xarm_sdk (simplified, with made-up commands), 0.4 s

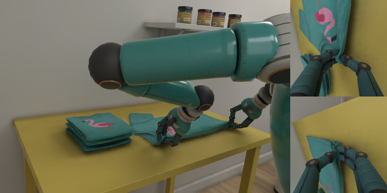R 433 -191 787, 62 2 -79, -79 -1 -62, 0, tips 0 -10 145, 12 3 145, -12 3 146. L 436 188 789, 62 1 -78, -78 -1 -62, 0, tips 0 9 145, 12 -5 147, -12 -5 146. Base. Camera -169 693 1138, 80 -55 -25, -55 -83 7
right.set_servo_cartesian([433.3, -190.8, 786.7, -141.9, 0.6, -88.6])
right.set_gripper_position(0)
right.move_thumb(0.0, -10.1, 144.9)
right.move_index(11.5, 3.3, 145.4)
right.move_middle(-11.5, 3.3, 146.1)
left.set_servo_cartesian([435.6, 188.4, 788.6, -141.5, 0.0, -89.4])
left.set_gripper_position(0)
left.move_thumb(0.0, 8.7, 144.9)
left.move_index(11.5, -5.3, 146.8)
left.move_middle(-11.5, -4.7, 146.3)
base.move(0.0, 0.0, 0.0)

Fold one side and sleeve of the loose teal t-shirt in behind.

right.set_servo_cartesian([426.1, -191.7, 783.7, -142.0, 0.6, -88.6])
right.move_thumb(0.0, 15.7, 129.6)
right.move_index(11.5, -15.2, 135.3)
right.move_middle(-11.5, -17.2, 134.5)
left.set_servo_cartesian([427.1, 188.5, 785.8, -141.7, 0.1, -89.4])
left.move_thumb(0.0, -17.3, 129.9)
left.move_index(11.5, 17.4, 135.0)
left.move_middle(-11.5, 15.9, 134.9)
base.move(-0.1, -0.1, 0.0)
